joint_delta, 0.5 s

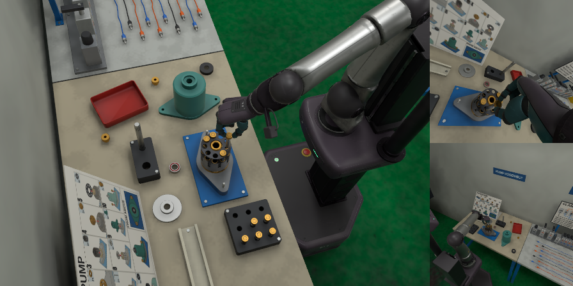R joints -16 -8 0 112 -29 48 51, 453 55 1061, 0 -1 -100, 94 -35 0, 5, tips 15 32 124, 16 60 125, 6 45 63, -10 43 56, -22 42 51. Torso joints 595. Base. Camera 686 576 2022, -17 -46 -87, -96 28 4

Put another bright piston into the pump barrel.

R504516504529478460532495t502511496i502489496m500500500r500500500l500500500 B500500500
